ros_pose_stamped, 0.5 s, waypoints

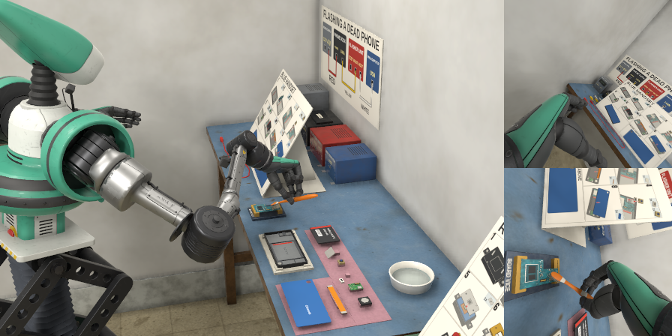R 569 -311 69, 13 -47 -87, 97 23 2, 7, tips 15 35 124, 24 56 125, 7 58 125, -10 43 56, -22 42 51. L 452 311 160, 50 -82 -27, -85 -52 1, 96, tips 15 12 123, 21 -106 124, 4 -106 125, -13 -107 122, -28 -104 102. Base. Camera -486 -1371 842, 59 69 -42, 75 -67 -4
right_pose: {position: {x: 0.5691, y: -0.3109, z: 0.0687}, orientation: {x: 0.602, y: 0.757, z: -0.151, w: 0.205}}
right_gripper: {position: 0.0069}
right_thumb: {thumb_x: 0.0154, thumb_y: 0.0350, thumb_z: 0.1240}
right_index: {index_x: 0.0238, index_y: 0.0560, index_z: 0.1253}
right_middle: {middle_x: 0.0065, middle_y: 0.0580, middle_z: 0.1245}
right_ring: {ring_x: -0.0098, ring_y: 0.0428, ring_z: 0.0560}
right_little: {little_x: -0.0217, little_y: 0.0417, little_z: 0.0508}
left_pose: {position: {x: 0.4517, y: 0.3111, z: 0.1601}, orientation: {x: 0.696, y: -0.387, z: 0.525, w: 0.301}}
left_gripper: {position: 0.0960}
left_thumb: {thumb_x: 0.0150, thumb_y: 0.0120, thumb_z: 0.1231}
left_index: {index_x: 0.0211, index_y: -0.1056, index_z: 0.1242}
left_middle: {middle_x: 0.0040, middle_y: -0.1062, middle_z: 0.1253}
left_ring: {ring_x: -0.0126, ring_y: -0.1069, ring_z: 0.1215}
left_little: {little_x: -0.0281, little_y: -0.1044, little_z: 0.1022}
base: {forward: 0.0000, left: 0.0000, turn_left: 0.000}

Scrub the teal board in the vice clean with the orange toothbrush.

right_pose: {position: {x: 0.5794, y: -0.3196, z: 0.1162}, orientation: {x: 0.602, y: 0.757, z: -0.151, w: 0.205}}
right_gripper: {position: 0.0000}
right_thumb: {thumb_x: 0.0175, thumb_y: 0.0503, thumb_z: 0.1189}
right_index: {index_x: 0.0221, index_y: 0.0479, index_z: 0.1223}
right_middle: {middle_x: 0.0055, middle_y: 0.0510, middle_z: 0.1213}
right_ring: {ring_x: -0.0099, ring_y: 0.0431, ring_z: 0.0560}
right_little: {little_x: -0.0213, little_y: 0.0418, little_z: 0.0507}
left_pose: {position: {x: 0.4516, y: 0.3107, z: 0.1604}, orientation: {x: 0.696, y: -0.387, z: 0.525, w: 0.301}}
base: {forward: 0.0001, left: -0.0002, turn_left: 0.001}
